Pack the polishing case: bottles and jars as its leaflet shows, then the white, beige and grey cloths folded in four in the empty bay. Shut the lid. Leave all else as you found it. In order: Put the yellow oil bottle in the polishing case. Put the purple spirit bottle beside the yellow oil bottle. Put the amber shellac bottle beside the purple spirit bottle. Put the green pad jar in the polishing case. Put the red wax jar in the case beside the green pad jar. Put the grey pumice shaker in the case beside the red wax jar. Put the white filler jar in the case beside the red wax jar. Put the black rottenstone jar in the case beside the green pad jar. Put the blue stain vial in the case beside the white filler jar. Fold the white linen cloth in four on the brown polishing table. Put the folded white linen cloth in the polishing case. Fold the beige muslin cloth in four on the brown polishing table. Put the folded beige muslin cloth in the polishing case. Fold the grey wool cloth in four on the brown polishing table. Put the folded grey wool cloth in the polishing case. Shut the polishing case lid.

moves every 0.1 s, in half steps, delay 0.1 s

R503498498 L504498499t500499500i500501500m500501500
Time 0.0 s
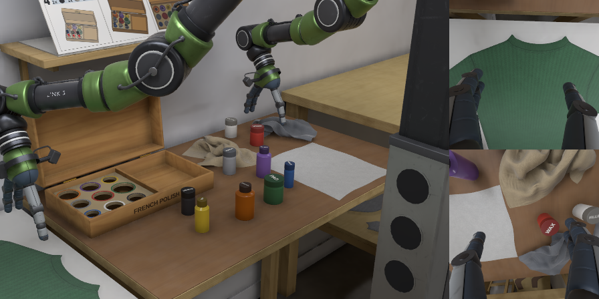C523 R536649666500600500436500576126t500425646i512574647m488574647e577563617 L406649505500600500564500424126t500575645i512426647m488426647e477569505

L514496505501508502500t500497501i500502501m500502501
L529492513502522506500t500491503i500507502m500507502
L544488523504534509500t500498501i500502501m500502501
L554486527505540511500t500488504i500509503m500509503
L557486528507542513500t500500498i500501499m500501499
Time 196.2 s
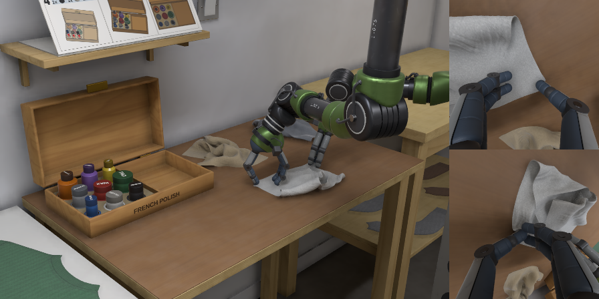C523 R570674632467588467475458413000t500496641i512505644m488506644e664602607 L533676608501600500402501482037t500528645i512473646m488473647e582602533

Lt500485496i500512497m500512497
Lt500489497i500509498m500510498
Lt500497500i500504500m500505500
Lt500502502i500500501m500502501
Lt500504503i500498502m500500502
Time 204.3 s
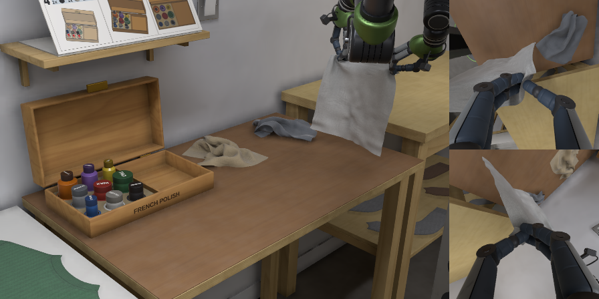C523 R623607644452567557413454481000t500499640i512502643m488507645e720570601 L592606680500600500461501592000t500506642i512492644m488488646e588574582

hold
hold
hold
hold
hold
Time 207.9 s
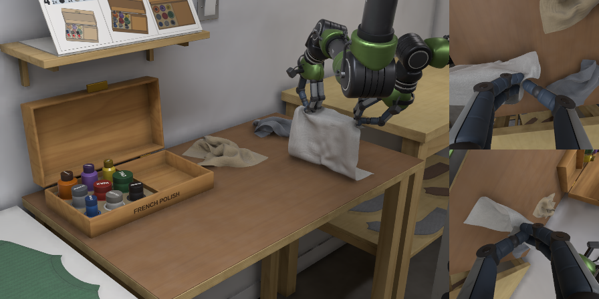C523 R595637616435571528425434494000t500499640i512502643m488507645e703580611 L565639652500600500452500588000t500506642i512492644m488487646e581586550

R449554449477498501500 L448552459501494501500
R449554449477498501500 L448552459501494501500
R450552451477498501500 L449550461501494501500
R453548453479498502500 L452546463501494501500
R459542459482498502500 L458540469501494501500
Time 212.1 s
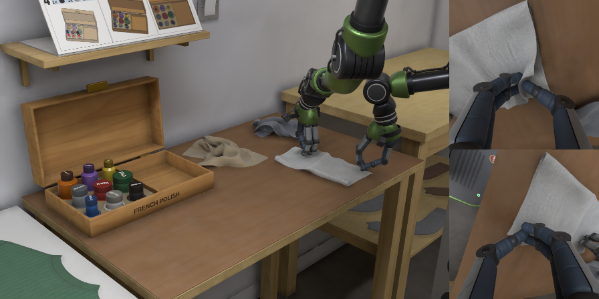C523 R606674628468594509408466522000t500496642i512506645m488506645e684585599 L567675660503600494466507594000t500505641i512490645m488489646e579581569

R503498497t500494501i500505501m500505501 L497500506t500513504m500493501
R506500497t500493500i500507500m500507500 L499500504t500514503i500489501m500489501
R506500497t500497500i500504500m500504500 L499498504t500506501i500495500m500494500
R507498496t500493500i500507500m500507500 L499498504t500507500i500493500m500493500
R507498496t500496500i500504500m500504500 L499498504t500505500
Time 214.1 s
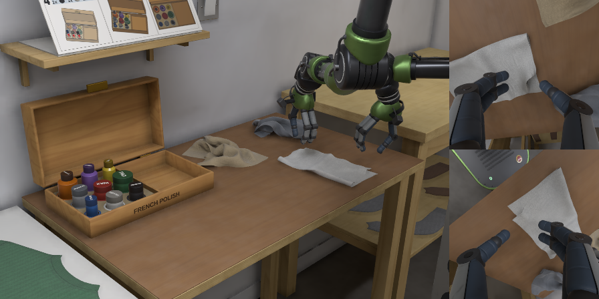C523 R610661634473596499408474471047t500467645i512532647m488531647e687585597 L562662656502600497461504592050t500534645i512467646m488467646e579584559

hold
hold
hold
hold
hold
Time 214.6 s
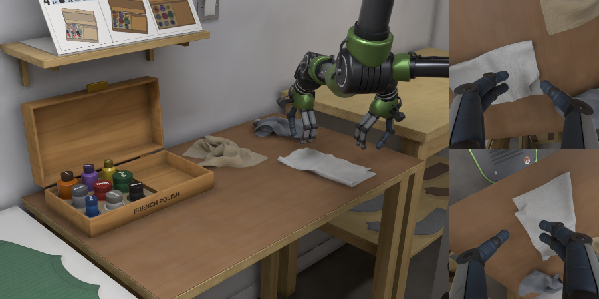C523 R610660637475597498412476458048t500467645i512532647m488532647e687585597 L561661653501600497458503591051t500535645i512467646m488467646e579585556

R500496506503484497500t500498500i500502500m500502500 L497494486500498500500t500501500i500498500m500498500
R502492515504470496500t500497500i500503500m500503500 L492490476501496501500t500502500m500497500
R501488523507458496500 L489486468503494500500
R501488525507454496500t500497500i500503500m500503500 L489486465503492500500t500502500i500498500m500498500
R499488524507452496500 L489486465501492501500
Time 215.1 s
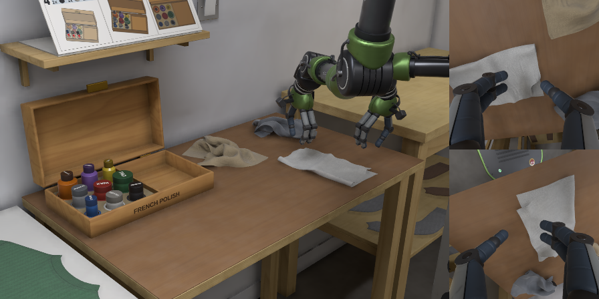C523 R610659639477597496419478446053t500464645i512534647m488534647e686585597 L560660651501600498457502590054t500536645i512465646m488465646e579585552

R498488526508452494500t500498500i500503500m500503500 L489488465503492503500t500502500i500497500m500498500
R497490527508452494500m500502500 L489488465503492503500
R497490527508452494500t500497500i500503500m500503500 L487490464504492501500t500503500i500497500m500497500
R495492526508452497500 L489490462501494501500
R495492523507452498500t500497500i500503500m500503500 L487492461501494501500t500503500i500497500m500497500
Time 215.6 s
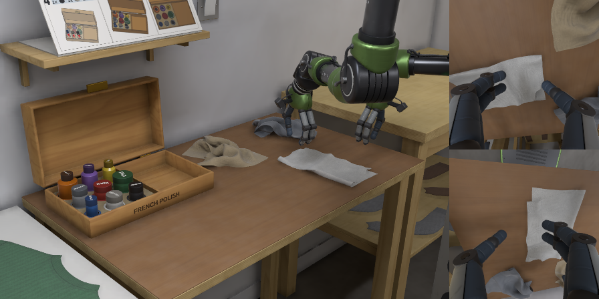C523 R610657645482598494441484420059t500462645i512537647m488537647e686585596 L558657644500600500451500587059t500539645i512462646m488463646e580587544

R494492521507452498500 L489492459500492500500
R494494521506454500500t500497500i500503500m500503500 L489492459500492500500t500503500i500497500m500497500
R492494520506454500500i500503500m500503500 L489494459500492500500
R492496520507452501500t500496500i500504500m500504500 L489494459500492500500t500504500i500496500m500496500
R491496519507452501500 L489496459500492500500
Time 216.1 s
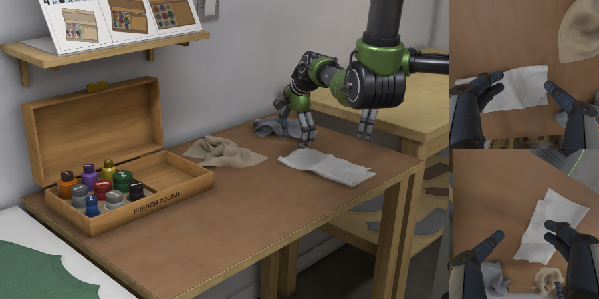C523 R609656650486599492472489405066t500458645i512541647m488541647e685585595 L555656636500600501447499585066t500542645i512459646m488459646e582587537

R491496519507452501500t500496500i500503500m500503500 L489496457500492500500t500503500i500496500m500496500
R491496519506452500500 L489498457500492500500t500502500
R489496517506452500500t500497500i500503500m500503500 L489498457500492500500t500503500i500497500m500497500
R488496519506452500500m500503500 L489498459500492500500
R488496519507452501500t500497500i500504500m500504500 L490498458500492500500t500503500i500497500m500497500
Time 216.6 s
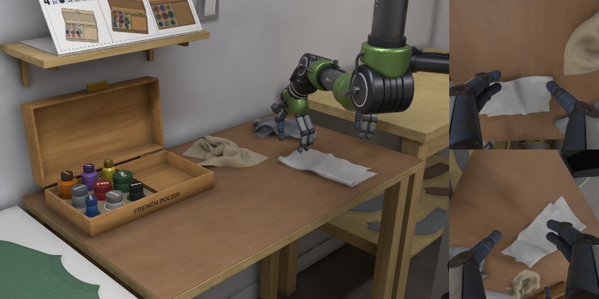C523 R606656654489599492507492401075t500453645i512545647m488545647e685585594 L552655627501600501442499581075t500546645i512454646m488454646e583587530

R488496519507452501500 L490498458500492500500
R488498519507452501500t500497500i500504500m500503500 L490498458499492501500t500503500i500497500m500496500
R491498519506452500500 L489496459499492501500t500503500i500497500
R491498519506456500500t500498500m500502500 L490496461500492500500
R493498513504468501500 L493498472
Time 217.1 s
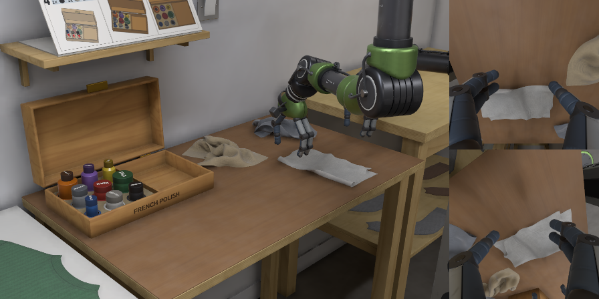C523 R604655658492599492541497409083t500449645i512550647m488549647e682585593 L550655619500600501437500578083t500550645i512451646m488450646e585586523

hold
hold
R501498499
hold
hold
R505512483507498498500
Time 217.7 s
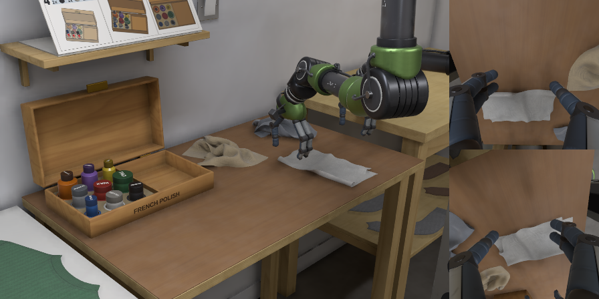C523 R603655660492599493553498416085t500449645i512550647m488550647e681585593 L549655615501600501435500576085t500552645i512450646m488450646e587586520

R509528467515496498500
R512544449524496498500
R515552440530494498500
R515554437530494498500
R512552443528494499500
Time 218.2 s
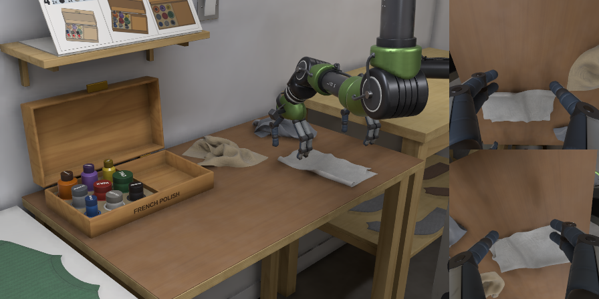C523 R604661654494600504555507417085t500448645i512550647m488550647e688584592 L549655615501600501435500576085t500552645i512450646m488450646e587586520

R509550459520496499500
R505548474
R501540487504498501500
R500530494 L500500497
R501518496
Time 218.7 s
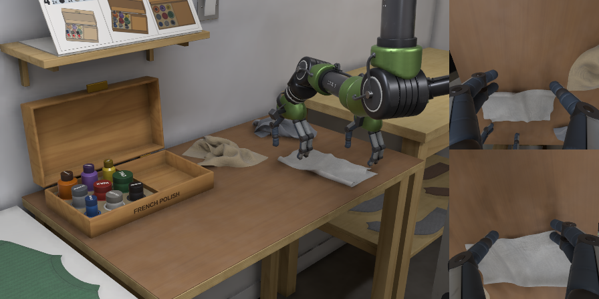C523 R606672646494598517558517420085t500448645i512550647m488550647e693583597 L549655616500600501435500576085t500552645i512450646m488450646e587586520

R504508493
R508504488
R511504485
R514502483
R516502482m500504500
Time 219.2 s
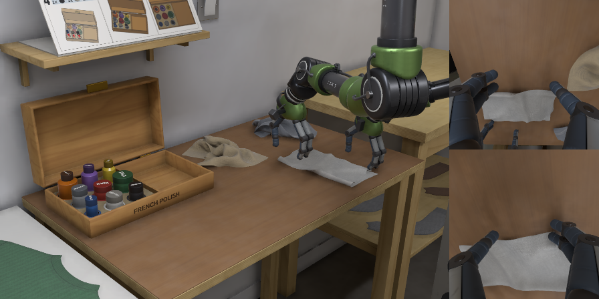C523 R607674644494598517558518420083t500448645i512550647m488547646e693583597 L549655615500600501435500576085t500552645i512450646m488450646e587586520

R518502481m500505500
R516502482m500506500
R514502483
R512498487m500506500
R508482494m500507500
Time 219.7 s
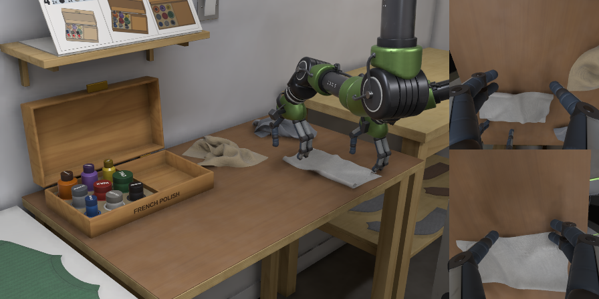C523 R609674641494598517558517420084t500448645i512550647m488548646e697582598 L549655615501600501435500576085t500552645i512450646m488450646e587586520

R503464503499500499500
R488452522490496499500m500501500
R472450539480494501500m500497500
R461456554473490502500
R457460558472490504500
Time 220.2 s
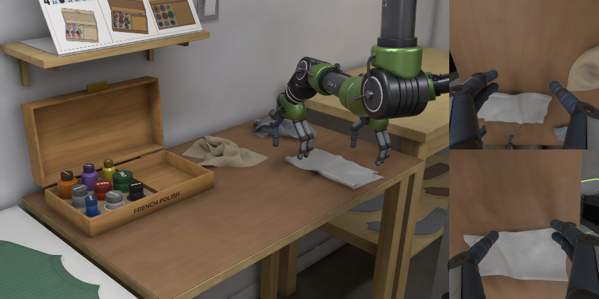C523 R609668643495599512559513420086t500448645i512550647m488553646e697581595 L549655615500600501435500576085t500552645i512450646m488450646e587586520

R462468555475490504500
R469474545479490502500m500499500
R481482529
hold
hold
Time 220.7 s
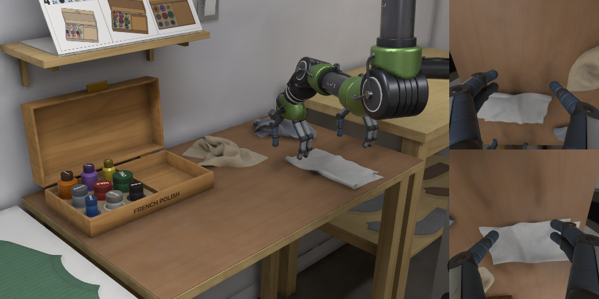C523 R601661653493600494564500423085t500448645i512550647m488551646e684585593 L549655615501600501435500576085t500552645i512450646m488450646e587586520

hold
hold
hold
R494504492 L519508509501500499500
R488508486 L542516520503500497500
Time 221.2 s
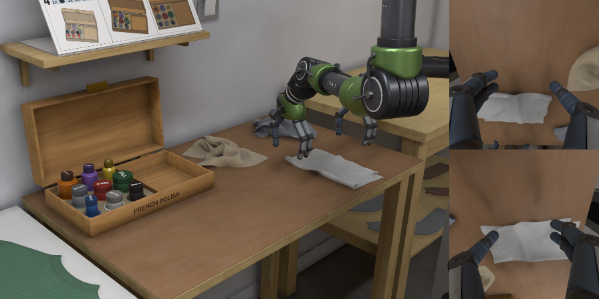C523 R601661653493600494565500424085t500448645i512550647m488551646e683585593 L549655615501600501435500576085t500552645i512450646m488450646e587586520

R482512478497500500500 L563526532503500494500
R478514474 L578532537504500493500
R476518470 L588538544504500490500
R476522470497500500500 L592540545504502490500
R478528471 L584546542505502491500
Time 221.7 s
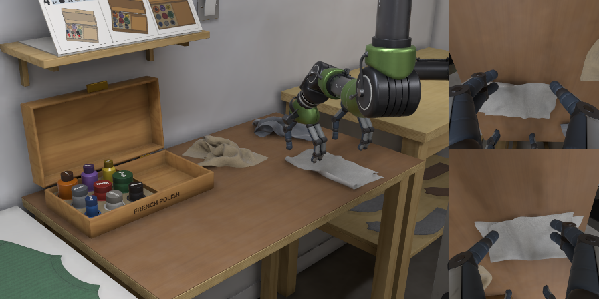C523 R597663649493599493564499424085t500448645i512550647m488551646e683585595 L561660622504600503435501576085t500552645i512450646m488450646e584587523

R478536474 L570554533504500493500
R481546479 L547558522
R487552485 L529556513
R493548490 L514548505
R494536495 L507538501
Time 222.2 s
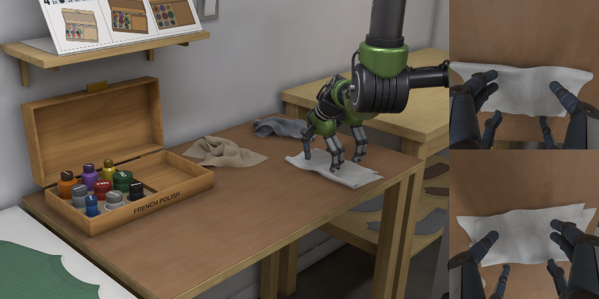C523 R593672644493599492564498424085t500448645i512550647m488551646e680586599 L574672629509600505436502577085t500552645i512450646m488450646e582587531

R498522496 L504522498
R500510497
hold
Rt500503500i500497500m500497500 Lt500499500i500501500m500501500
R501504499t500508500i500494500m500494500 Lt500492501i500506501m500505501
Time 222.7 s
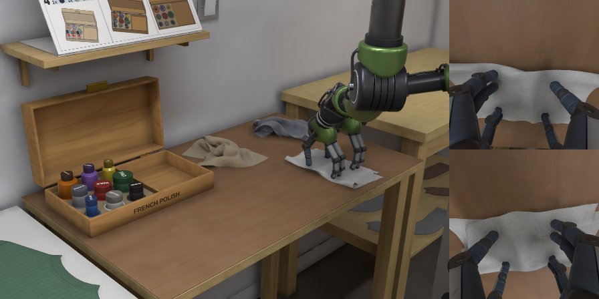C523 R592676644493599492565498424086t500448645i512551646m488551646e678586600 L575676629509599505436501577085t500552645i512450646m488450646e582587533

Rt500516499i500488500m500488500 Lt500486500i500510501m500510500
Rt500520499i500484500m500486500 Lt500482499i500513500m500513500
Rt500515499m500489500 Lt500482498i500515499m500513499
Ri500488500m500491500 Lt500487498i500515499m500511499
Rt500504500i500491500m500494500 Lt500493500i500512500m500508500
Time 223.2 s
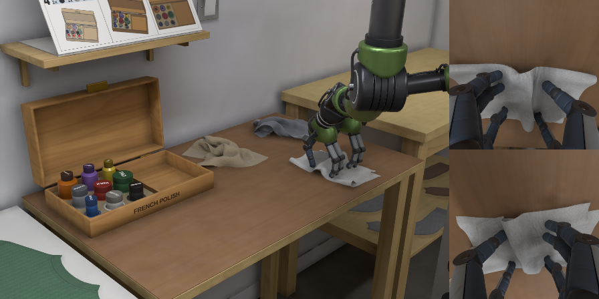C523 R592676644493599492564498424055t500466644i512540646m488537646e678586600 L576676629509599505436502577058t500536644i512459646m488462646e582587533

L499504499m500506500
Rm500497500 Li500506501
Rt500500501
Rt500497501i500500501m500502500 Lt500503501i500500501m500498500
Rt500491501i500505501m500508500 Lt500510501i500493501m500491501
